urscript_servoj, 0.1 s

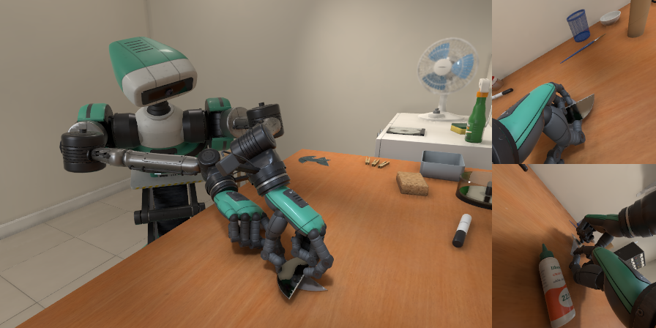R joints 121 -3 -96 65 -143 56 -120, 749 167 737, 44 -4 -90, 82 43 38, 0, tips 33 78 94, 29 111 121, 5 40 64, -10 37 59, -22 37 55. L joints 129 20 -100 47 69 -70 80, 845 207 765, 14 -16 -98, -72 -70 1, 22, tips 17 -21 107, 17 -72 107, 6 -43 68, -10 -42 60, -21 -40 54. Torso joints 21. Camera 1221 48 1077, -93 22 -30, 24 97 -3
servoj([2.1047, -0.0554, -1.6683, 1.1353, -2.4966, 0.9777, -2.1023]) # right
rq_move(255) # right
set_thumb([0.033, 0.078, 0.094]) # right
set_index([0.029, 0.111, 0.121]) # right
set_middle([0.005, 0.040, 0.064]) # right
set_ring([-0.010, 0.037, 0.059]) # right
set_little([-0.022, 0.037, 0.055]) # right
servoj([2.2499, 0.3508, -1.7487, 0.8157, 1.2123, -1.2266, 1.3894]) # left
rq_move(197) # left
set_thumb([0.017, -0.021, 0.107]) # left
set_index([0.017, -0.072, 0.107]) # left
set_middle([0.006, -0.043, 0.068]) # left
set_ring([-0.010, -0.042, 0.060]) # left
set_little([-0.021, -0.040, 0.054]) # left
set_torso([0.021])

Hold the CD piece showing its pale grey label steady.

servoj([2.1058, -0.0619, -1.6689, 1.1258, -2.4799, 0.9811, -2.1203]) # right
set_thumb([0.033, 0.077, 0.095]) # right
set_index([0.030, 0.104, 0.124]) # right
set_middle([0.005, 0.040, 0.065]) # right
set_ring([-0.010, 0.038, 0.059]) # right
servoj([2.2474, 0.3748, -1.7516, 0.8564, 1.2032, -1.2260, 1.4098]) # left
rq_move(205) # left
set_thumb([0.017, -0.023, 0.106]) # left
set_index([0.017, -0.069, 0.106]) # left
set_ring([-0.011, -0.042, 0.059]) # left
set_little([-0.021, -0.040, 0.055]) # left
